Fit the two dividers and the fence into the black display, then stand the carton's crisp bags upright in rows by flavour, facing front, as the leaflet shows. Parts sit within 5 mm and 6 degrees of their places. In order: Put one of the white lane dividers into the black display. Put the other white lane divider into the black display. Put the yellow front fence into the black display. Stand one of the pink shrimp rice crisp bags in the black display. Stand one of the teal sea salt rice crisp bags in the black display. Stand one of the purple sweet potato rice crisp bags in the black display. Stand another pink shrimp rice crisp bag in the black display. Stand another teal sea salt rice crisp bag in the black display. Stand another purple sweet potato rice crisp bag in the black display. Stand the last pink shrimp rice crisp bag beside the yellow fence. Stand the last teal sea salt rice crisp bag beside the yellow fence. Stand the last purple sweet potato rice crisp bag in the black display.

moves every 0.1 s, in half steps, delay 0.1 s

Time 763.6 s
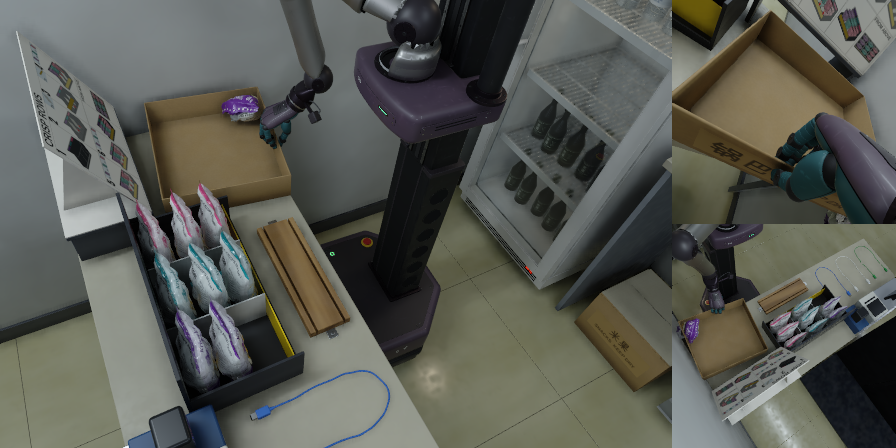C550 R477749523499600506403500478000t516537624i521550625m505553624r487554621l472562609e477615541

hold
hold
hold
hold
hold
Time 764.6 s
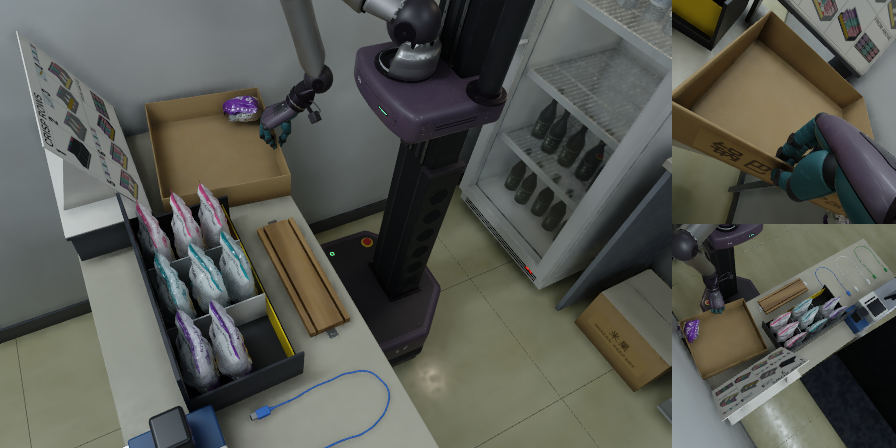C550 R477749523499600506403500478000t516537624i521550625m505553624r487554621l472562609e477615541

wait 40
Rt500515495m500497499r501497499
Rt500507498i500497499m500499499r500499500
Rt500499500i500501500m500501500r500501500
Rt500498500i500503500m500503500r500503500l500503500
Rt499496500i500505500m500505500r500505500l500505500
Rt499488500i501518501m500514501r500512500l499513500
Rt499480499i500518500m500515500r500516500l499515500
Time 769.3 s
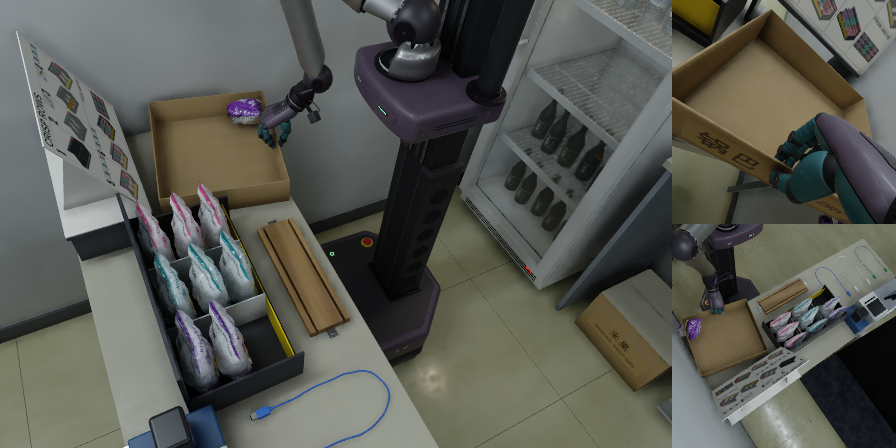C550 R476750524499600507402500478006t516533624i521553625m505555624r488557621l472564609e477615541

Rt499487500i500517501m500515501r500514500l500509500
Rt500494500i499509500m500509500r500509500
Rt500501500r500504500
hold
Rt500501500
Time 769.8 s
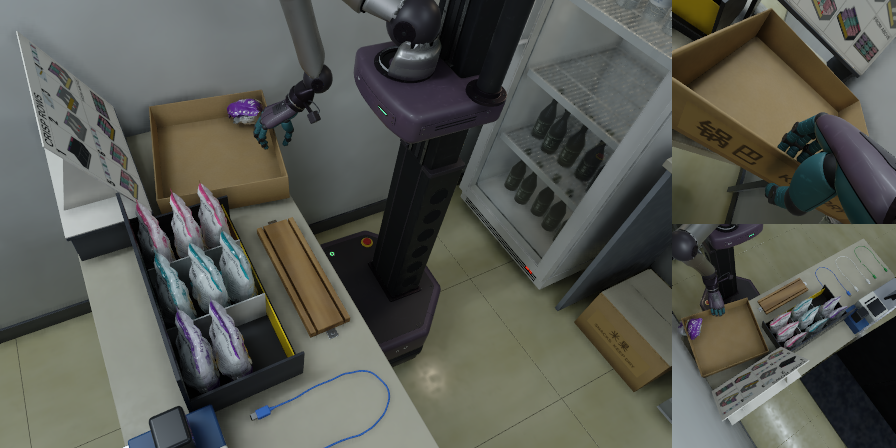C550 R476750524499600507402500478040t515519624i521574625m505574625r487574621l472577609e477615541

Rt500498500i500502500m499503500r500503500l500502500
R502484498t500491500i500509500m499509500r500509500l501506500
R502462500t500498500i500503500m500503500r500503500l500503500e516458501
R502440500t500488500i500512500m500512500r500512500l500512499
R502430500t500496500i500502500m500504500r500502500l500509500
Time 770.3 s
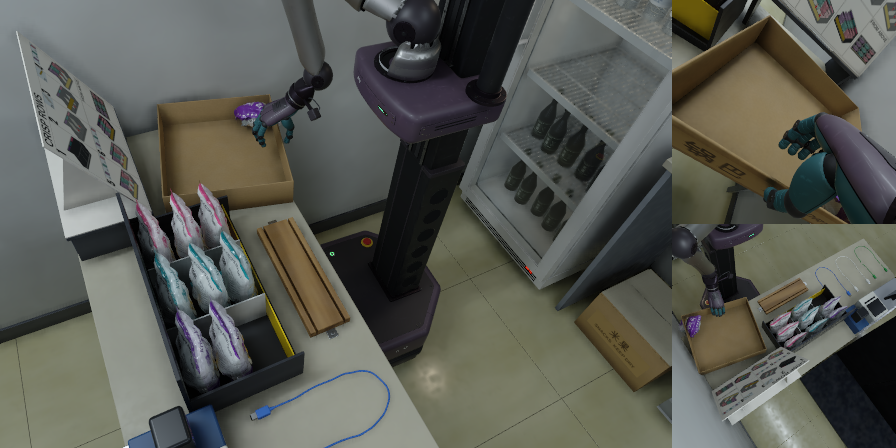C550 R476746524499600507402500478050t515514624i521580625m504580625r487580622l473581609e478613541

R502422498t500487500i500513500m500513500r500513500l500511498
R502416498t500489501i500510501m500506501r500502500l500503499
R502412500t500488500i500513500m500512500r500513500l500508497
R502410500t500489499m500505500r500507500l500509496
R504418501t500490499i500509499m500513500r500516500l500511495
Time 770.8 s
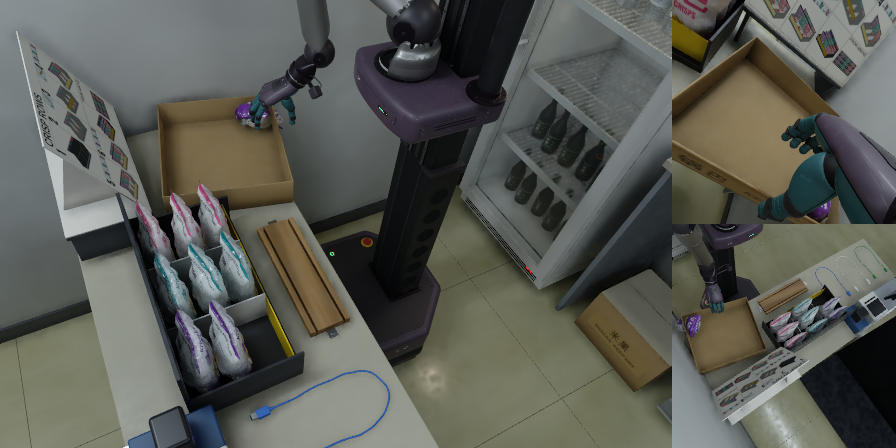C550 R476729524498600507402500478082t515498625i521596626m504594626r487593622l472596607e487593538

R502430498t500483494i500517494m500519495r500518496l500512493
R502452498m500517495r500516495
R502474500t500491495
Rt500497498l500504497
hold
